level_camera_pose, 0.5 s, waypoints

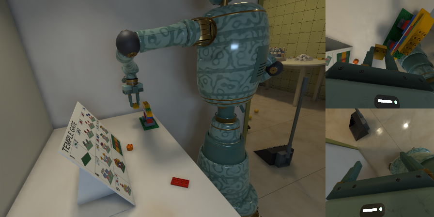R 569 508 1190, 45 89 -1, -9 3 -100, 110. L -191 318 912, -3 100 0, 87 2 50, 30. Base. Camera 1240, -3 37 93, 100 8 0
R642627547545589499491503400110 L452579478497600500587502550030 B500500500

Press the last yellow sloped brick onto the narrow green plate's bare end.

L470575484498600500595502531021
